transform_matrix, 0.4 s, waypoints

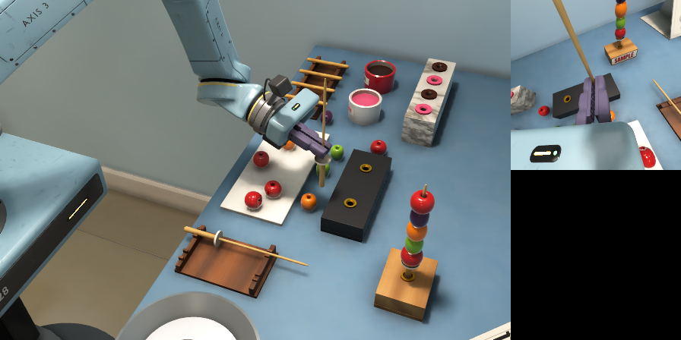R 521 330 138, 94 -21 -26, -21 -98 -1, 2. Camera 739 -334 740, -33 66 -68, 91 40 -5
matrix: 0.256 -0.214 0.943 0.521 -0.061 -0.977 -0.205 0.330 0.965 -0.005 -0.263 0.138; gripper: 0.002

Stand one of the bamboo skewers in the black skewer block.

matrix: 0.257 -0.215 0.942 0.556 -0.061 -0.977 -0.206 0.392 0.964 -0.005 -0.264 0.136; gripper: 0.000
